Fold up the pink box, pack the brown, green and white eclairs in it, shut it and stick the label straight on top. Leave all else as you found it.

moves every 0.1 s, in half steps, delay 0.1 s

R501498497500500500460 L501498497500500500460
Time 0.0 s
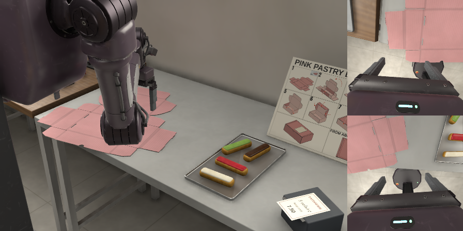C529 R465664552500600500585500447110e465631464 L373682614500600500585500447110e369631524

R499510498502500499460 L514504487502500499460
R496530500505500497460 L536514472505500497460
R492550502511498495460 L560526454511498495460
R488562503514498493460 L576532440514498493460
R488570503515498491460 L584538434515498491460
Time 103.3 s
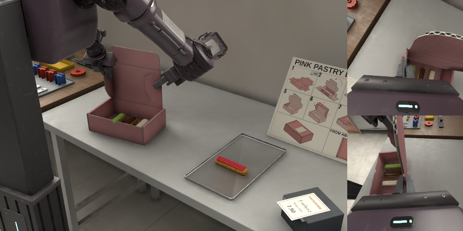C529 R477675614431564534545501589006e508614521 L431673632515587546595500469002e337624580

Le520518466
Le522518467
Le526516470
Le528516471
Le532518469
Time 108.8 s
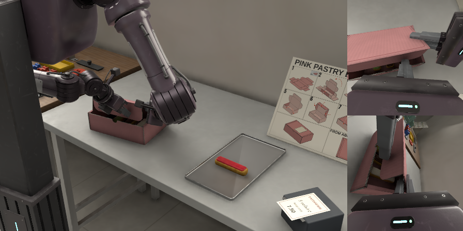C529 R468687597458531585520411542006e494622475 L453691586546577544569500427000e343631560

R492516488518500491500 L489520490
R493516490514498493500 L492516493
R494512492509498496500 L495508498
hold
hold
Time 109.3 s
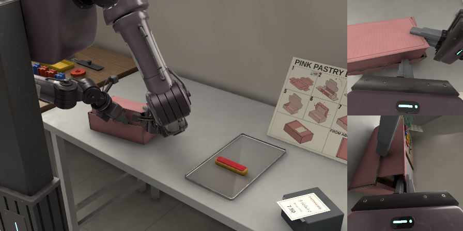C529 R467690596461521589513405528006e491623476 L451696583546578544569500427000e342631558

L481480493496490502500
L465460486494482505500
L458438500492480506500
L464426530492480506500e500498518
L482450564493480508500
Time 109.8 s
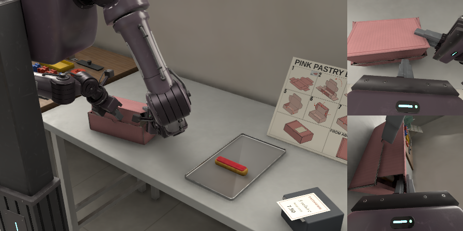C529 R467690595460520590512405527006e491623476 L445686583537582544577499437000e341630558

R496504495498498501511 L500482584493480508500
L506506570490480507500
L504520540492482506500
L499518516495488504500
L496510502
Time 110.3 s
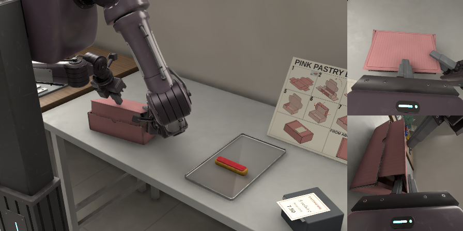C529 R467691595460521589512405528017e491623476 L445684599525587543587500450000e348632560

L496508495500500500500
R499498498
R503496488
R511492473
R521486450 L496502495
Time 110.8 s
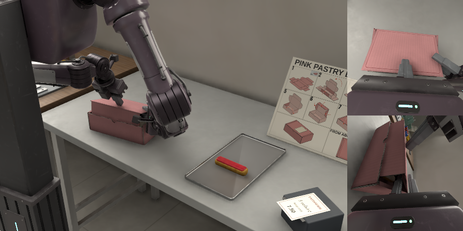C529 R467691594460521589512405528017e491623475 L445686600524587543588500452000e349632559

R528482434
R532482423
R532480423 L496504495
R526484437 L495516494
R517488457 L494528492
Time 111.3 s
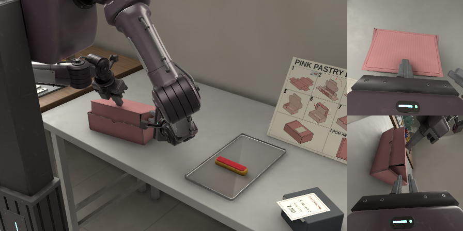C529 R475687576460521589512405528017e496613462 L445686599523587543588500452000e349632559

R508492479 L492534493
R501496493 L493534494
R497500499 L494530496
L495524498
L496516500
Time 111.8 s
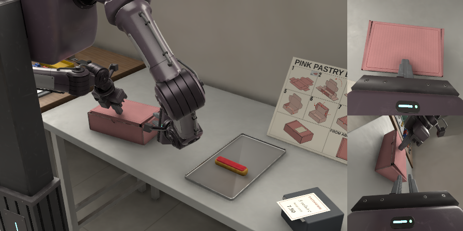C529 R478685570460521589512405528017e498609458 L444694598524587543587500451000e349632555

L497510499
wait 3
L497500499
hold
R495498498
hold
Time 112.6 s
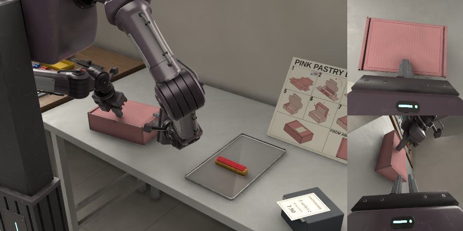C529 R478685570459521589513405528017e498609458 L444697598523587543587500451000e349632554

hold
hold
Le495498522
Le486494555
Le484488574
L498500501e487484575
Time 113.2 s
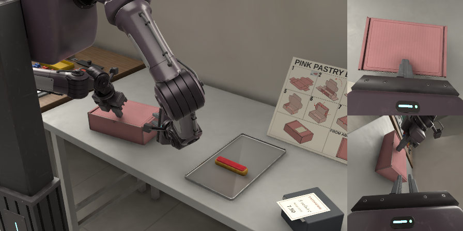C529 R477685570459521589513405528017e497609458 L444697597523587543587500451000e347632560

Le491482570
Le494480567
Le496480562
Le500478557
Le503478554
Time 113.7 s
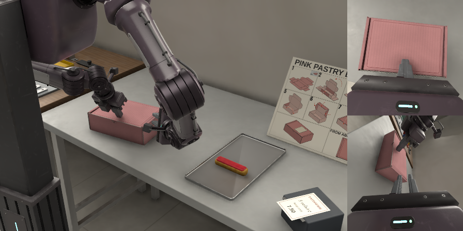C529 R477685570459521589513405528017e497609458 L444697598523587543587501452000e345627579

R507498492500500500507 L498496501e503480543
R531496477 L498488501500502500500
R557494457500502500500 L500480500500510500500
R582492439502508499500e508468474 L496476502498524501500
R592490428501516497500e496466464 L497472508498534501500
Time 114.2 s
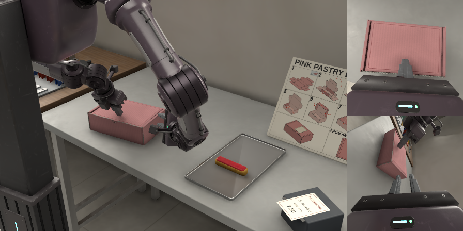C529 R487684564461521590513405528024e500604455 L444694598525587542585501447000e343622588

R594490423500526496500 L496472515498538501500
R590492420500532496500 L496474520499538503500
R587492417502536495500 L495478522499536503500
R585494413502538495500 L494482525498538501500e485494501
R583496408502538495500 L494484525498538501500
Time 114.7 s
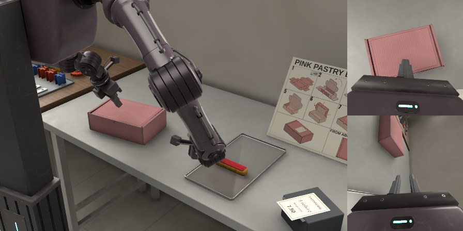C529 R510683544483522596516404524024e494597445 L444688603535588531564502423000e336621585

R579496405500538496500 L495484527499538503500
R574494403500536496500 L495486527499538503500
R569496399501536493500 L493488528499538503500
R564498397501536493500 L493488528499536503500
R561498394502538495500 L496488529499536503500
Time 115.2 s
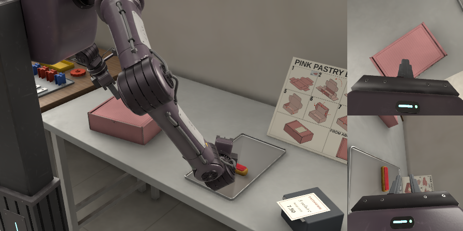C529 R532682517518521596518403518024e480594437 L443684610542589516532502405000e335618589

R558498393502538495500 L494490529499538503500
R554500389499536494500 L494490529499538503500
R549500388499536494500 L494490529499536503500
R546502386502536495500 L496488529499536503500
R543502385502536495500 L495488527497538504500
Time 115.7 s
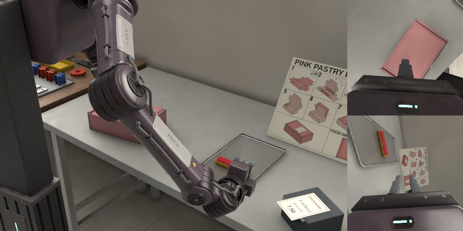C529 R547682487551520584518402512024e467598436 L442681618543590500497502400000e339614598

R536502394499538494500 L494490525499532503500
R527502417499538494500 L496492520498518501500
R516502444500530496500 L495494513500508500500
R507498472501516497500
R501498493 L498498501500500500500
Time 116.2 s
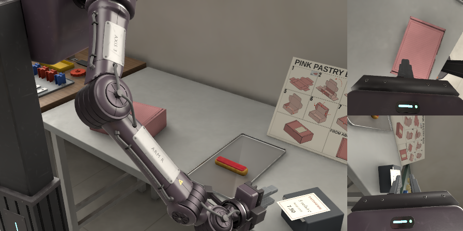C529 R556683461577516562516401505024e458605441 L441679625540591489473500404000e345610604

L499500498
hold
hold
hold
L494498501
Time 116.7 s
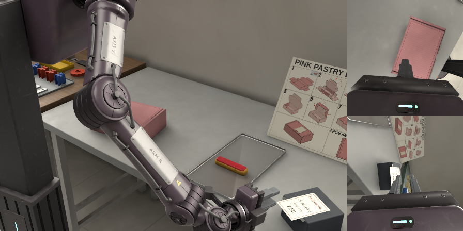C529 R557683461577516561516401505024e458605441 L441679625540591489474500404000e345610604

hold
L495498498
hold
R497498499
hold
R504518503
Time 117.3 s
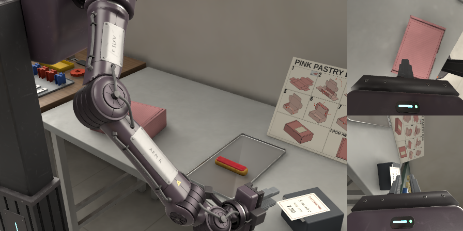C529 R557682461577516562516401505024e458605441 L440679625540591489474500404000e345610604

R513552505
R529564511
R545556516 L500500500
R544536514
R528514509
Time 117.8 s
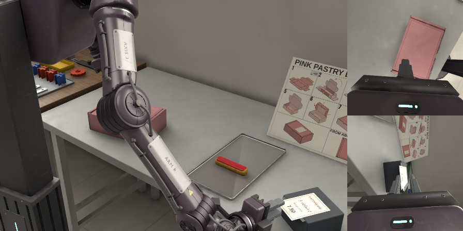C529 R565695464577515562516401505024e473616453 L441679625540591489474500404000e345610604

R512502501
hold
hold
R497500499500500500497
hold
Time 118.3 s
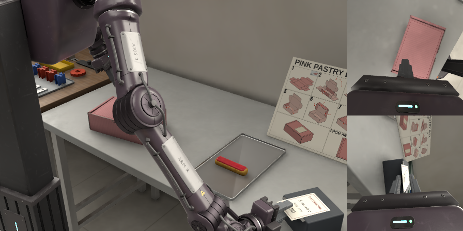C529 R567696464577516562516401505024e475616454 L440679625540591489474500404000e344610604

hold
hold
R496496497500500500497
hold
R497498499500500500497
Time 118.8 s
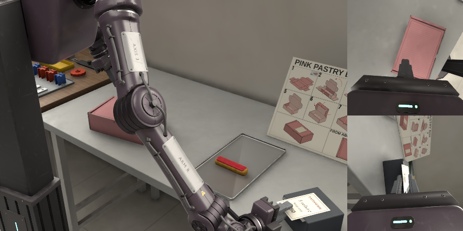C529 R568696464577516562516401505018e475616454 L441679625540591489474500404000e345610604

hold
R497498499500500500497
R497498499
R497498499500500500497
L497498499
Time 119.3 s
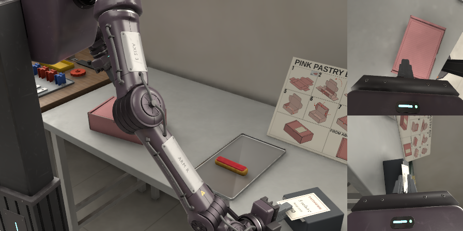C529 R567696464577516562517402505012e475616454 L441679625540591489474500404000e345610604

R497498499500500500497
hold
hold
hold
R497484499500500500500
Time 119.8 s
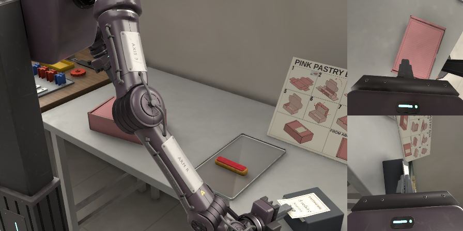C529 R567696464577516562516401505000e475616454 L440679625540591489474500404000e345610604

R493466499
R486448507
R475440523
R467444556500498500500
R456456585502494499500
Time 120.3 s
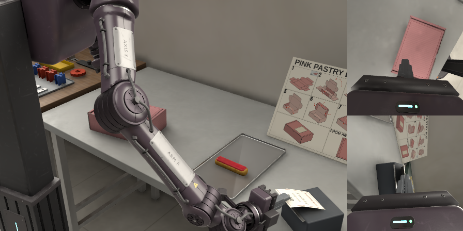C529 R564685468577517562517402505000e462607442 L441679625540591489474500404000e345610604

R453474602502488499500e464484488
R453486606499486498500e478494495
R452494604499484498500
R447498603502484499500
R443498600502484499500
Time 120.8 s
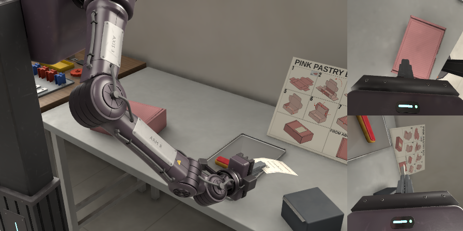C529 R553681493571516569516402507000e457604440 L441679625540591489474500404000e345610604

R440498597500484500500
R434498595500484500500
R431498592500484500500
R427500590500484500500
R426500588500484500500
